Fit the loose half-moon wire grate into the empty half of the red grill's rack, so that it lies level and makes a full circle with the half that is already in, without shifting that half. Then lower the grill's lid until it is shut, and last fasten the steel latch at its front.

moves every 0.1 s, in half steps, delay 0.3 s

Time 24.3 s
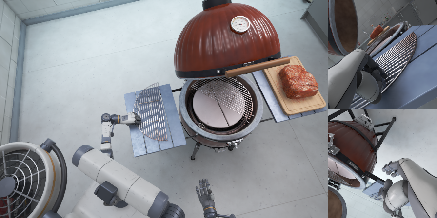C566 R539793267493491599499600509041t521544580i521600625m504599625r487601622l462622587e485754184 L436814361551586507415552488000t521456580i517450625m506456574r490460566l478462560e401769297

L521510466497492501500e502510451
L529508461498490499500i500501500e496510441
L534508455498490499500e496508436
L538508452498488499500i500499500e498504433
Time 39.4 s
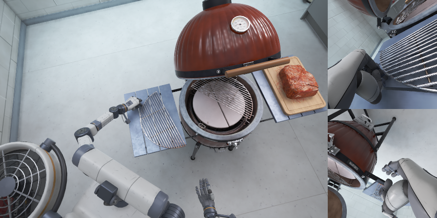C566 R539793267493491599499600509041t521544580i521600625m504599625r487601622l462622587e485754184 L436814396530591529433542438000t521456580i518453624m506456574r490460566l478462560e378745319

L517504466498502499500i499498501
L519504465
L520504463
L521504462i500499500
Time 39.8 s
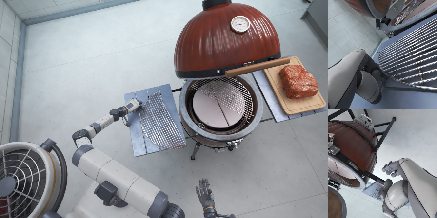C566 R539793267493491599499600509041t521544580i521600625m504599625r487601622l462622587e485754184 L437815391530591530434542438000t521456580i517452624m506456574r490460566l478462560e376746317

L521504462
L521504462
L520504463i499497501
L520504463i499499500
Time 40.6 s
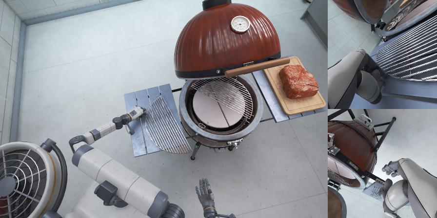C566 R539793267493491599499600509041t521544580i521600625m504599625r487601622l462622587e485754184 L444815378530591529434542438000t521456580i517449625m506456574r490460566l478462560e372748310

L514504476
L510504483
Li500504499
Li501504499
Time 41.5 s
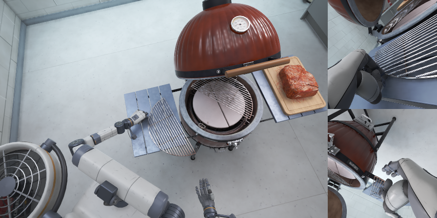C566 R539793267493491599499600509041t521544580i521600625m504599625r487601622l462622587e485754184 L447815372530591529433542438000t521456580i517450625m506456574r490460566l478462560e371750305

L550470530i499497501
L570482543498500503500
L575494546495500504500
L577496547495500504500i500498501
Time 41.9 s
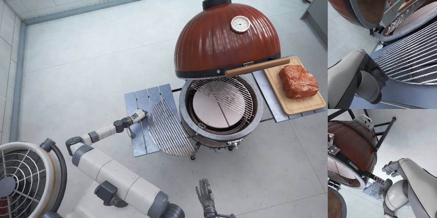C566 R539793267493491599499600509041t521544580i521600625m504599625r487601622l462622587e485754184 L451808373530591528433541438000t521456580i518454624m506456574r490460566l478462560e371744313

L579496548497500505500i500498501
L579496548497500505500
L580496546495500504500
L576502544496500503500
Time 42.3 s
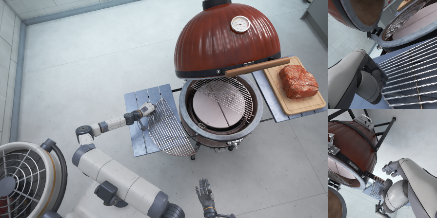C566 R539793267493491599499600509041t521544580i521600625m504599625r487601622l462622587e485754184 L465807382528592526432538437000t521456580i518454624m506456574r490460566l478462560e382744323

L571510541498500503500
L550522530
L520534513
L503530502500500500500
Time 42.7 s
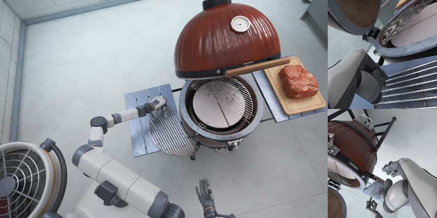C566 R539793267493491599499600509041t521544580i521600625m504599625r487601622l462622587e485754184 L482807392525594523431534436000t521456580i518453624m506456574r490460566l478462560e400741334

L498514499
hold
hold
hold
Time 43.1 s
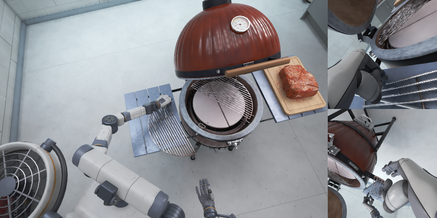C566 R539793267493491599499600509041t521544580i521600625m504599625r487601622l462622587e485754184 L488812396524595522431532436000t521456580i518453624m506456574r490460566l478462560e412743335

L500504500
L500506500
L500508500
L500508500
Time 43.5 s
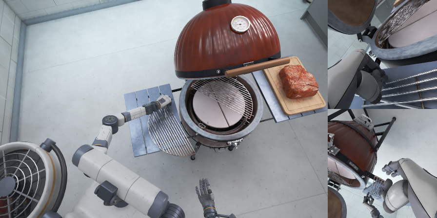C566 R539793267493491599499600509041t521544580i521600625m504599625r487601622l462622587e485754184 L488813396524595522431533436000t521456580i518453624m506456574r490460566l478462560e412743334

L497506498
L493504496
L487504495
L483504493i499500500
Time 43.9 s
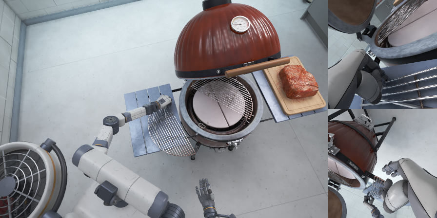C566 R539793267493491599499600509041t521544580i521600625m504599625r487601622l462622587e485754184 L488814396524595522431533436000t521456580i518453624m506456574r490460566l478462560e413744334

L479504493i499501500
L473504494
L469502494i500504499
L467504493i500503499
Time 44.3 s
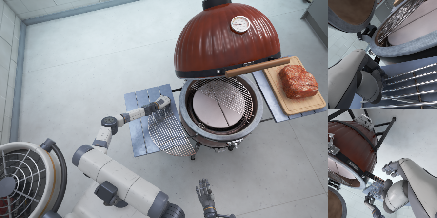C566 R539793267493491599499600509041t521544580i521600625m504599625r487601622l462622587e485754184 L486814394524594522431533436000t521456580i517450625m506456574r490460566l478462560e410744333

L466504491i500505499
L464504487i501507498
L460504482
L459504479i501510497
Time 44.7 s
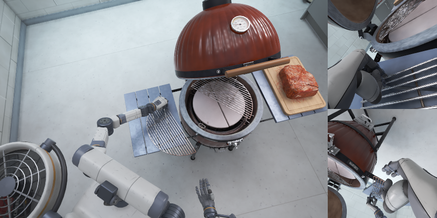C566 R539793267493491599499600509041t521544580i521600625m504599625r487601622l462622587e485754184 L481814393524594522431533436000t521456580i516448626m506456574r490460566l478462560e404745332

L460504478
L460504478i501508497
L461504476i501508497
L463504472i501508497
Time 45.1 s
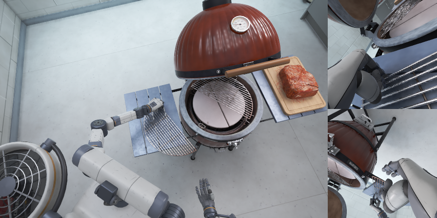C566 R539793267493491599499600509041t521544580i521600625m504599625r487601622l462622587e485754184 L473814390524594522431533436000t521456580i517449625m506456574r490460566l478462560e396745330

L464506471i501508497
L467504473
L472504473i501509497
L473504474
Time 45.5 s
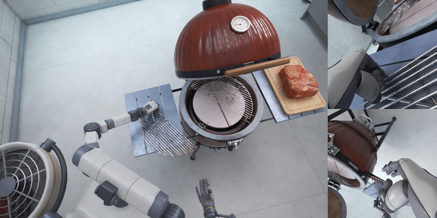C566 R539793267493491599499600509041t521544580i521600625m504599625r487601622l462622587e485754184 L465814386524594523431533436000t521456580i517451625m506456574r490460566l478462560e387746326

L477504476498500499500
L481504476i501506498
L485504478
L487504482
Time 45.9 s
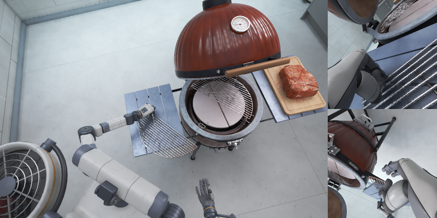C566 R539793267493491599499600509041t521544580i521600625m504599625r487601622l462622587e485754184 L459814380524594523431533436000t521456580i517454624m506456574r490460566l478462560e381746321

L492502486i501504498
hold
Li501504498
L499504497i500503499
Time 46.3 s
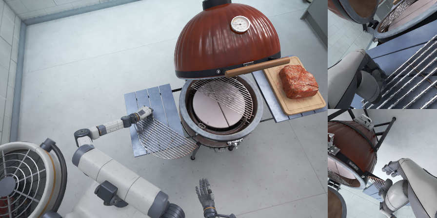C566 R539793267493491599499600509041t521544580i521600625m504599625r487601622l462622587e485754184 L456814377525594523431533436000t521456580i517454624m506456574r490460566l478462560e377746318

hold
L496504495
L493504492
L491504488i500502499
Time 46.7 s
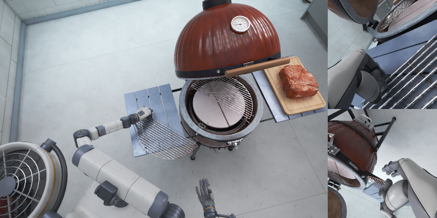C566 R539793267493491599499600509041t521544580i521600625m504599625r487601622l462622587e485754184 L455814376525594522431533436000t521456580i518455623m506456574r490460566l478462560e376746317

L488502484
L486502481
L486504476i501506498
L487504474i501506498
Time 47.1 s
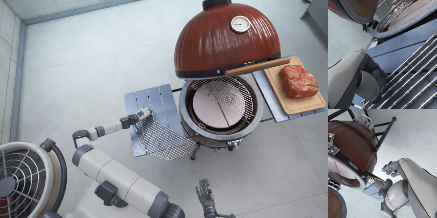C566 R539793267493491599499600509041t521544580i521600625m504599625r487601622l462622587e485754184 L454814375525594522431533436000t521456580i517453624m506456574r490460566l478462560e375746316

L487502474i501506498
L489502475
L491504479
L494504485
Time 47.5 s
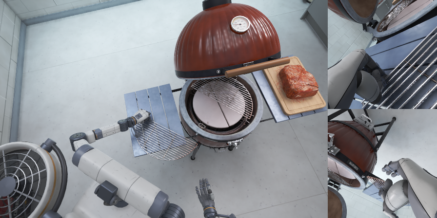C566 R539793267493491599499600509041t521544580i521600625m504599625r487601622l462622587e485754184 L451814370524594523431533436000t521456580i517451625m506456574r490460566l478462560e372746312

hold
hold
hold
R482506508 L502480501
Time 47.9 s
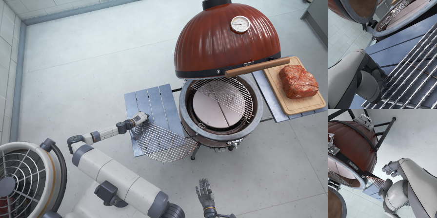C566 R539793267493491599499600509041t521544580i521600625m504599625r487601622l462622587e485754184 L449814367524594523431533436000t521456580i517452625m506456574r490460566l478462560e370746309

R461514517500498500500e484492496 L500454504
R444520522500496500500e485488490 L490430513501496498500i500502499
R438522525e486486488 L476418519505490496500i500499500
R433524527500496500500e485488490 L458416527510484494500
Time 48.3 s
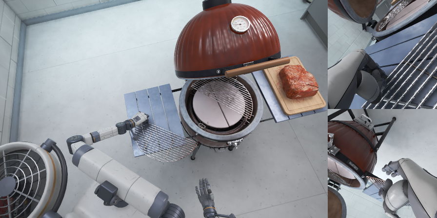C566 R537793268493491599499600509041t521544580i521600625m504599625r487601622l462622587e484754184 L449813367524595522431533436000t521456580i518454624m506456574r490460566l478462560e369744310

R433522527e491488491 L442422530513480493500i499496502
R433524527500496500500e492492493 L434426532513478493500
R433524527500496500500e496494495 L433428534513476493500i500498501
R431526526498496499500e497498498 L433428534514476492500i500499500
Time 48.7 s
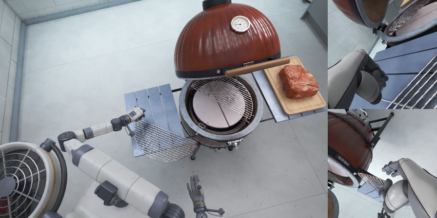C566 R524798273491491599499600509041t521544580i521600625m504599625r487601622l462622587e481752182 L444796371525593528436537432000t521457580i518456623m506456574r490460566l478462560e362734310

R433524527498496499500e500500500 L431428533514476492500
R433524527500496500500e500504504 L431428533514476492500
R434524528500496500500e502508508 L431428535514476492500i500502500
R438524525e502510508 L433428534515476494500e491510454
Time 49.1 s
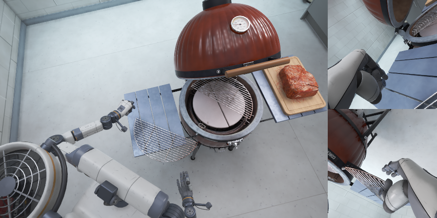C566 R509803279488491599499600509041t521544580i521600625m504599625r487601622l462622587e479751181 L430780378524588541451547427000t521456580i517452624m506456574r490460566l478462560e354726303

R444520522500496500500e504510509 L433428534515476494500i500501500e496522457
R456516517e507510508 L436430533514476492500i500499501e502524464
R469512510e503506506 L441436529513478493500e503520474
R483506506 L452448524512482495500e504518484
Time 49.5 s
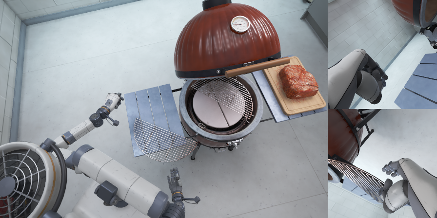C566 R495809285486491599499600509041t521544580i521600625m504599625r487601622l462622587e480752182 L415764385521582553467557425000t521456580i517453624m506456574r490460566l478462560e351725293

L465464517508488498500e505516491
L481480510e505512496
L495494504501498498500e503506499
L500500500
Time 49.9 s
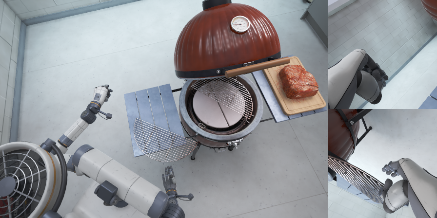C566 R488811288485491598499600509041t521544580i521600625m504599625r487601622l462622587e480754184 L402750392516576563482565427000t521456580i518454624m506456574r490460566l478462560e351729287

hold
R499500502
R498502515e501510510
R496504532499498502500e502520522
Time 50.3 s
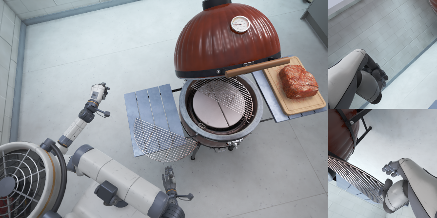C566 R488811288485491598499600509041t521544580i521600625m504599625r487601622l462622587e480753184 L399747393515575565484567427000t521456580i518454624m506456574r490460566l478462560e352730287

R495506543e498526529
R493504546e495526534
R493502546e492522535
R493502546e492520535
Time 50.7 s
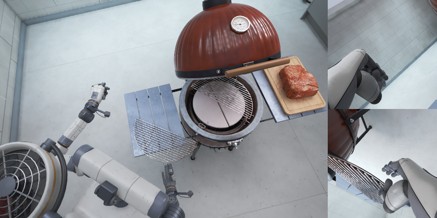C566 R487812292484491598498600509041t521544580i521600625m504599625r487601622l462622587e480756186 L399747393515575565484567427000t521456580i518454624m506456574r490460566l478462560e352730287

R493502546e494520536
R494502544e494520536
R494500540498500499500e497518530
R493500533e502514526
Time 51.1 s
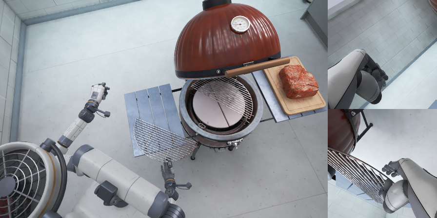C566 R485812302484491598498600509041t521544580i521600625m504599625r487601622l462622587e479761194 L399747393515575565484567427000t521456580i518454624m506456574r490460566l478462560e352730287

R496498520e500506516
Re500502504
hold
hold
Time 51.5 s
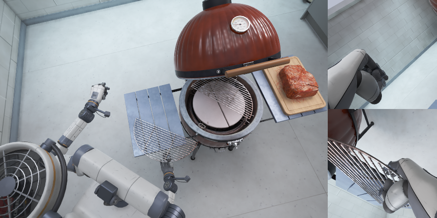C566 R484812310484492598498600508041t521544580i521600625m504599625r487601622l462622587e479765201 L399747393515575565484567427000t521456580i518454624m506456574r490460566l478462560e352730287

Ri500497500m500493500r500494500
Ri500487502m500487500r500487501
Ri502487502m499491502r498487501
Ri502488501m498494503r497489501
Ri501489501m499494502r498490501
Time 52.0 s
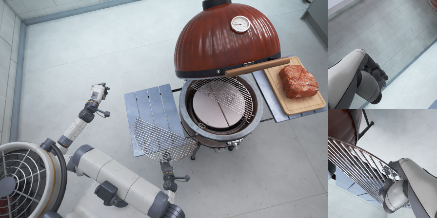C566 R484812311484492598498600508040t521544580i521599625m504598625r487599622l462622587e478765201 L399747393515575565484567427000t521456580i518454624m506456574r490460566l478462560e352730287

Ri500490500m500491501r500491501
Ri500491500m500490500r501491500
Ri499490500m500491500r501491500
Ri499492500m500491500r501491500
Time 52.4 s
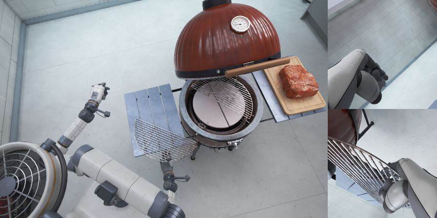C566 R484812311484492598498600508026t521544580i523583627m503586628r485583623l462622587e478765201 L399747393515575565484567427000t521456580i518454624m506456574r490460566l478462560e352730287

Ri499491500m501491499r501491500
Ri499490499m501490499r501491499
Rm501490498r501490498
Ri499497499m500496498r502491497
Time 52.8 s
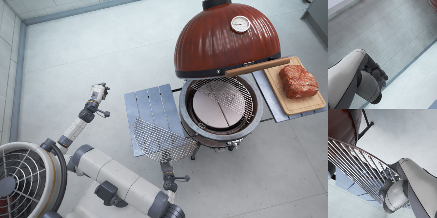C566 R484812311484492598498600508015t521544580i522574628m503574628r486571623l462622587e479765201 L399747393515575565484567427000t521456580i518454624m506456574r490460566l478462560e352730287

Ri500487498m500490498r501490497
Ri500487497r501490497
Ri500487497r500492498
Rt500501499i500487497
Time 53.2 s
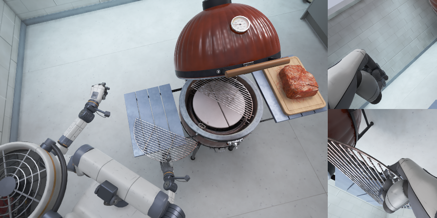C566 R484813311483492598498600508008t521544580i521570628m504564626r487563622l462622587e479765201 L399747393515575565484567427000t521456580i518454624m506456574r490460566l478462560e352730287

Ri500487496m500497499r500497500
hold
Rr501498500
hold
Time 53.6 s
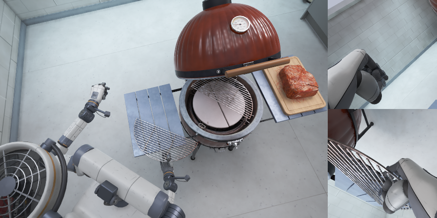C566 R484813311483493598499600507004t521543581i522565627m504559627r487558621l462622587e478765201 L399747393515575565484567427000t521456580i518454624m506456574r490460566l478462560e352730287

hold
hold
hold
R502496501
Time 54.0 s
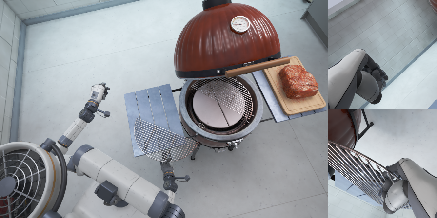C566 R484813311483493598499600507004t521543581i523564627m504559626r487558622l462622587e478765201 L399747393515575565484567427000t521456580i518454624m506456574r490460566l478462560e352730287

R502494501
hold
hold
hold
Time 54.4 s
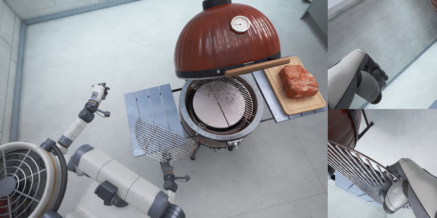C566 R484813311483493598499600507004t521543581i523564627m504559627r488558622l462622587e478765201 L399747393515575565484567427000t521456580i518454624m506456574r490460566l478462560e352730287

R500488500
R500476500
R500466500e499494490
R500456500e505494487
R500452500e505494487
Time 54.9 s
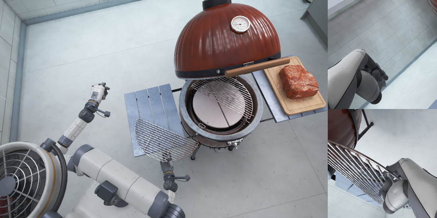C566 R484812311483493598499600507004t521543581i523565627m503559627r488558622l462622587e478765201 L399747393515575565484567427000t521456580i518454624m506456574r490460566l478462560e352730287

R499450502r501494498
R499456502m500494498
R499464502r501491497
R499478502
